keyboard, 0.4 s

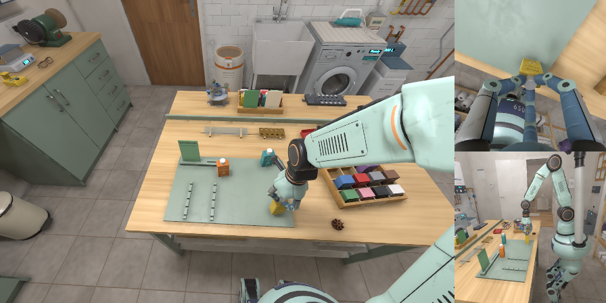R 185 569 247, 0 100 1, 100 0 -9, 16, tips 0 -16 146, 14 8 146, -14 8 146. Base. Camera 683, 0 78 62, 100 0 0

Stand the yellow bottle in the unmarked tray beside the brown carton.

> d45 r41 w17 x15
